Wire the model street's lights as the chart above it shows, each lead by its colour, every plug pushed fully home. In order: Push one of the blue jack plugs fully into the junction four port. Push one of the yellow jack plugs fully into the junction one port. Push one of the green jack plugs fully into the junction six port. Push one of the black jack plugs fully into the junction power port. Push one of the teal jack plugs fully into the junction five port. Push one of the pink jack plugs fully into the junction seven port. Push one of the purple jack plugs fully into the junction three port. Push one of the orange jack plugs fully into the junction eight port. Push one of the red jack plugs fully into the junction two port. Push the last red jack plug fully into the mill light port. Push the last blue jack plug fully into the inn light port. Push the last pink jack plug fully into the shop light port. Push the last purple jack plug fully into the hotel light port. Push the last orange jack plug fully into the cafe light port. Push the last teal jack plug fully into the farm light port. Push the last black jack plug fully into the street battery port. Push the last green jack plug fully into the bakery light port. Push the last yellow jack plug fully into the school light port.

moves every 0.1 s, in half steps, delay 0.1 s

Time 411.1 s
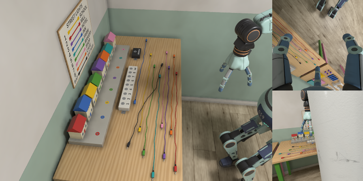C544 R605674448501600500524500403142t500418647i571541647m429541647e686589465

hold
B503498498
B509494493
B518488486
B527482479
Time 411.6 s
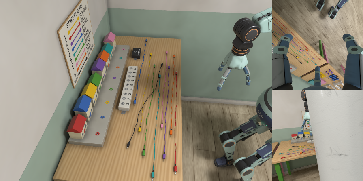C544 R602674450501600500523500403142t500418647i571541647m429541647e685589465

B535477474
B542472468
B546468464
B550465461
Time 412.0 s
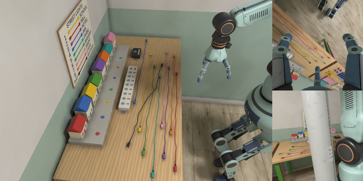C544 R582674465501600500514500401142t500418647i571541647m429541647e668589472

B552463459
B552464459
B552464460
B550465461
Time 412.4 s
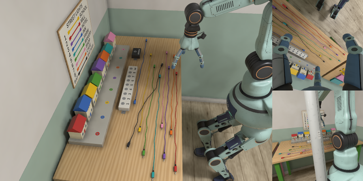C544 R557674489501600500502500400142t500418647i571541647m429541647e644589485

B545469464
B541472468
B535476473
B527482479
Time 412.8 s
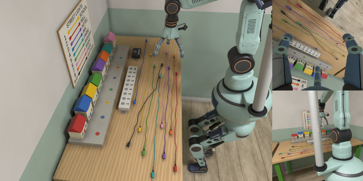C544 R538674512501600500491500400142t500418647i571541647m429541647e623589499

B519488485
B509494493
hold
hold
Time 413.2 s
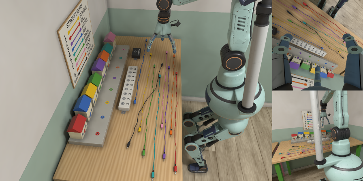C544 R532674521501600500487500401142t500418647i571541647m429541647e614589506

hold
hold
hold
hold
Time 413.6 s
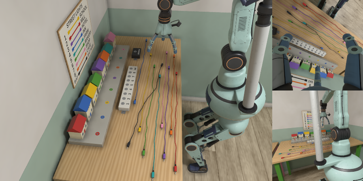C544 R532674520501600500487500401142t500418647i571541647m429541647e615589506

hold
R493514497493512497500t500512500i490494500m510494500
R487528495483524493500
R483536493478532491500t500510499i491495499m509495499
R481536492474538489500t500507499i491495499m509495499
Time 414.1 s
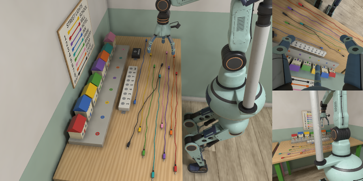C544 R531677519503600494478495403128t500428647i563536647m437536647e611589507

R483534493474542489500t500506500i490495500m510495500
R485534494475542488500t500505500i490494500m510494500
R488532493476542486500t500506500i489494500m511494500
R487530495476542486500t500507500i490494500m510494500
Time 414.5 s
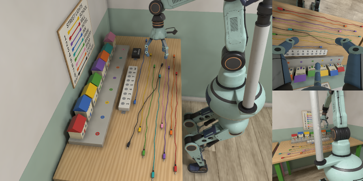C544 R528685517507596473449480416106t500436647i552530647m448530647e600592510

R487530495478542485500t500508500i490494500m510494500
R489528495479540483500t500509500i490494500m510494500
R489526495479542483500t500509500i490494500m510494500
R489526495479542483500t500509500i490494500m510494500
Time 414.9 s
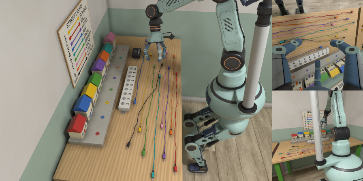C544 R525691515507589455423476441081t500445647i539523647m461523647e592595514

R492526494480540481500t500511500i490494500m510494500
R492526494481542479500t500512500i489494500m511494500
R492526494481542479500t500512500i489494500m511494500
R491524496482540480500t500512500i495497500m505497500
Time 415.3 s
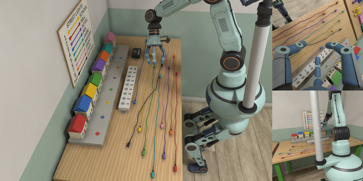C544 R522697513503580441405483472054t500459647i527516647m473516647e586598519

R491524496482540480500t500512500i495497500m505497500
R492524494481540477500t500512500
R492524494481540477500t500507497i488493495m512493495
R492524494481540477500t500504500i499499500m501499500
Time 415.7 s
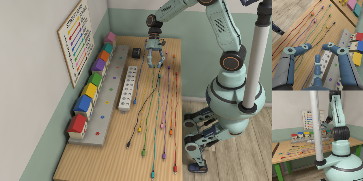C544 R520702512496571430400498505032t500474647i520512647m480512647e581601523

R492522494484540476500t500508497i490494495m510494495
R492524494482540475500t500500501i504503502m495503502
R492524494482540475500
R493524495482540475500m494504503
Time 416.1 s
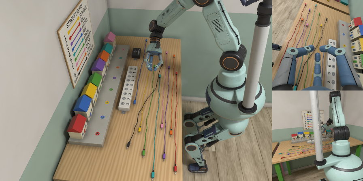C544 R518707510486563424408519533016t500481645i513507644m487507644e578604526

R493522495484538476500t500499501
R492522493485540474500
R492524493483540473500i501500500
R493524495482540475500
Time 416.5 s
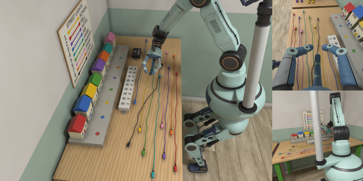C544 R516712509474557422427542555028t500478646i518511646m481511647e575606528

R493522495484538476500
R494524493485538474500
R494526493483540473500
R493526495482538475500
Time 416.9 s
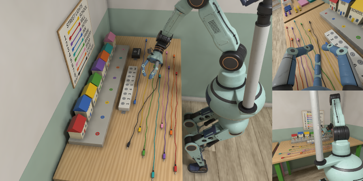C544 R514717508462553425456562566028t500478647i519511646m481511647e573608529

R494526493482538475500
R494526493483540473500
R494528493483540473500
R494530493483540473500
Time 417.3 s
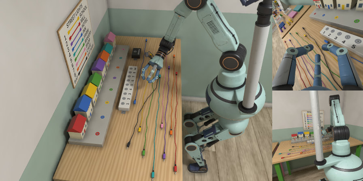C544 R512723507451552430490576564028t500478647i519511646m481511647e571610530

R495530496484538476500
R496532494484538476500
R496536494484540476500
R497540497484540476500
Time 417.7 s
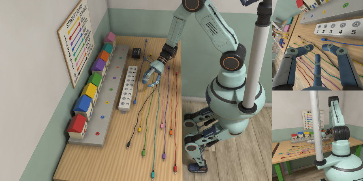C544 R511730506442554439523582552028t500478647i519511646m481511647e568612529

R499540497490526483500
R499542497495514491500
R496532494497506497500
R496518490
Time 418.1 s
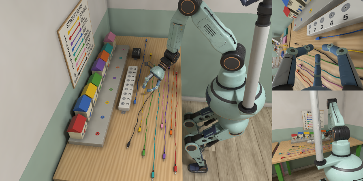C544 R510739505437557447544582537028t500478647i519511646m481511647e562617529

R497510490
R498504495
R499502497
hold
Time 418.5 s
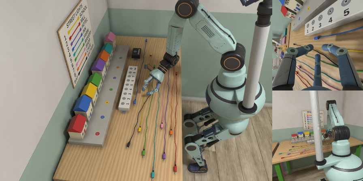C544 R509742503437557447544582536028t500478647i519511646m481511647e560620528

hold
hold
R479506489t500503499i497498499m504497498
R459514479500496500500t500511495i486492493m514491493
R450518475t500504499i494497498m506496498
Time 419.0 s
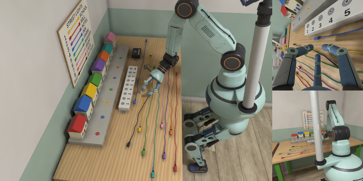C544 R507742502437557447544582537027t500479646i519511646m482511646e559620527

R451518478502496501500t500511495i486492492m514492492
R453518477502496501500t500498502i502501502m499501502
R457516478500496500500t500495503i507504504m492505504
R472520484
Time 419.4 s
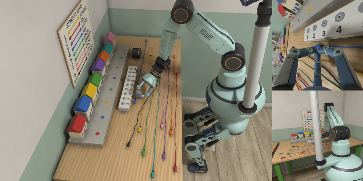C544 R497746497439558445543582539002t500488643i507504641m493503641e553626524

R488520493
R499518497
R500518500m497505503
R498514499m496507504
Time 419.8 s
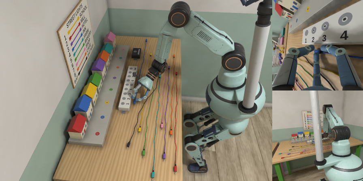C544 R493750495440557445542582539018t500481646i516509646m486503643e550630523

Rm494510506
Rm493513507
Rm492515507
R501508498502500501500m492517507
R514508497502496501500m491519507
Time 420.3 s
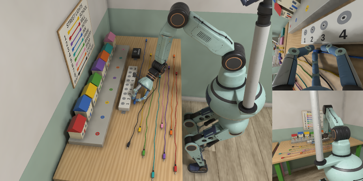C544 R493751495440557444542582539018t500481647i516509646m486499643e550630523

R528508496501490498500m490520507
R535508495501482498500m490522507
R535506495502472501500i500501501m497512502
R536506497502460501500m497513502
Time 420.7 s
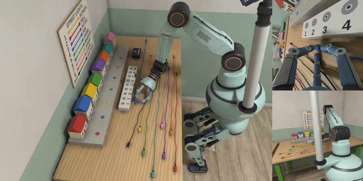C544 R499751494445557439538582543022t500481647i516508646m482507647e550630525

R533502498501456498500i500502501m497513502
R522492500501472498500
R512480503m496513503
R516474519500496500500m496510502
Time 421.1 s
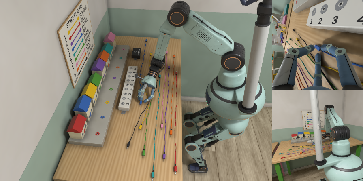C544 R504750493461557428527582551024t500481647i516510647m483513648e551631528

R524476536m499502500
R527476546i500499500m502492498
R526478543m503490498
R516480530
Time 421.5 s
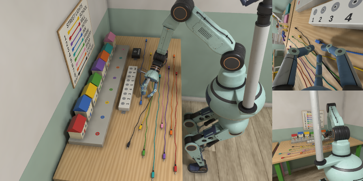C544 R509744501462557428526582551025t500481647i516510647m482515648e555626532

R505484519m502496499
R500492511
R498496506
hold
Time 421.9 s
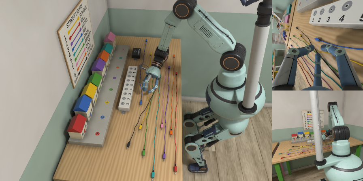C544 R511742505462557427526582551022t500481647i516509647m484510647e558624534

hold
hold
R490506483498486499500t500497500i502502500m498501500
R478514465498474499500
R470518457501470498500t500498500
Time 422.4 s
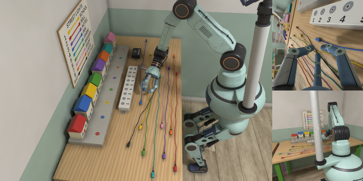C544 R510742504465557425524582552023t500481647i517509647m484510647e557625534

R471518460500468500500
R471518460500468500500
R475518462500472500500
R485520474500482500500
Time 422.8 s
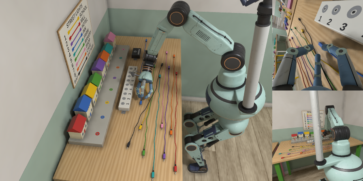C544 R504746494485557419511582556027t500479647i518511647m482511647e550632529

R495520487
R499518497
R498516499
R500510500
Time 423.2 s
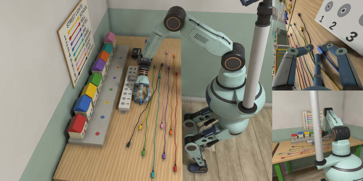C544 R502750491492557418507582557027t500479647i518511647m482511647e546638528

Ri501501500
hold
Ri501503500m499503500
Rt500505500i496500501m504500501
R499502502m504500501
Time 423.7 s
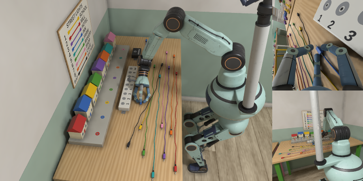C544 R502751491491557418507582557025t500479647i518509646m482509646e546638528

R500502504t500505500m504499501
R500502504t500505500i495499500m505499500
R501502503t500505500i494499500m506498500
R501502503t500505500i495498500
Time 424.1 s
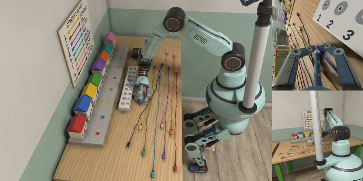C544 R502751491491557418507582557013t500486647i514506647m487506647e546639528

Rt500503498i495498497m506498497
Rt500509494i485493490m515493490
Rt500515490i477489483m523489483
R500494500t500515490i474488481m526488481
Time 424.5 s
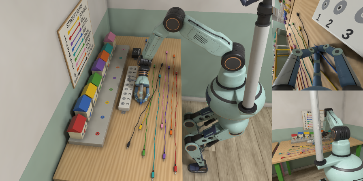C544 R502752492491557418507582557004t500493643i512503645m489503646e546639529

R500486500t500520485i466485470m534484470
R500476500t500520485i464484468m535484467
R500466500m536484467
R500460500t500519487
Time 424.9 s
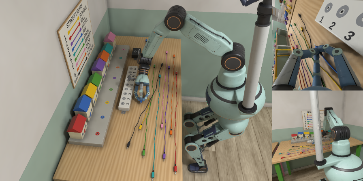C544 R502748492491557418507582557001t500496641i511502644m490502645e547637528

R500462500
R500476500i464485468
R500488500
hold
